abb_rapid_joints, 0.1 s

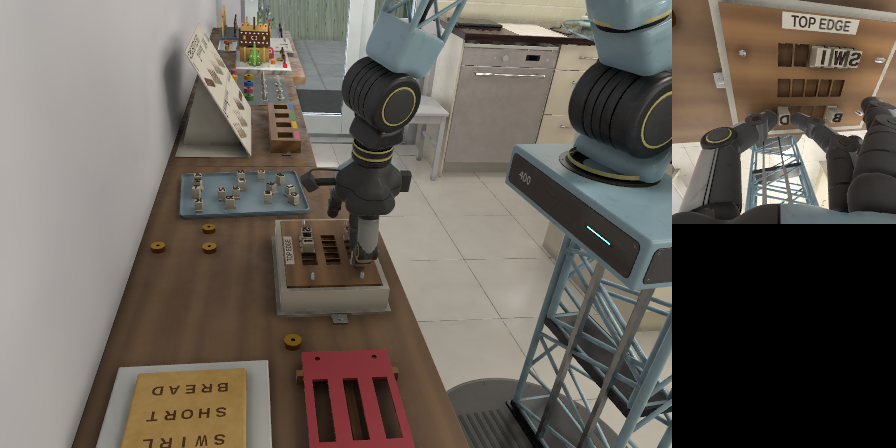R joints -10 22 -6 137 -17 23 115, 488 -14 76, -2 -16 -99, -10 -98 16, 16, tips 0 -21 175, 30 106 170, 0 19 177, -30 106 171. Torso joints 530. Base. Camera 728 715 545, -23 -84 -48, -97 23 7
MoveAbsJ [-9.7,22.5,-6.4,137.0,-17.0,23.1,115.2], vmax, fine, tool0;
g_MoveTo 16.3;
Set_thumb [0.0,-20.5,174.8];
Set_index [30.3,105.9,170.4];
Set_middle [0.0,19.0,176.9];
Set_ring [-30.3,106.0,170.8];
Set_torso [530.5];
Set_base [0.0,0.0,0.0];

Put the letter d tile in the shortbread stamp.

MoveAbsJ [-9.2,20.9,-6.1,136.9,-16.7,24.6,114.1], vmax, fine, tool0;
g_MoveTo 19.0;
Set_thumb [0.0,-23.7,175.6];
Set_index [30.3,106.9,169.4];
Set_middle [0.0,19.0,176.8];
Set_ring [-30.3,106.9,169.8];
